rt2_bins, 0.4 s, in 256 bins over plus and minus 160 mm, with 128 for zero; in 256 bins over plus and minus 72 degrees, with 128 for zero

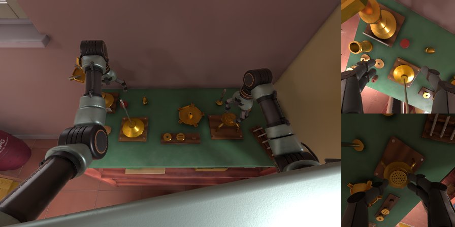R 464 -377 131, -2 6 -100, -91 -41 0, 39, tips 0 -29 146, 12 26 146, -12 28 147. L 640 176 201, 5 5 -100, 24 -97 -4, 98, tips 0 59 146, 12 -56 147, -12 -56 147. Base. Camera 123 -14 770, 53 -9 -84, -17 -99 0

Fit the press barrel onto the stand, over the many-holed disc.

0 84 150 138 124 129 129 151 128 126 128 128 130 128 128 130 128 106 197 128 132 134 151 109 128 121 128 128 138 128 128 138 128 128 128 128
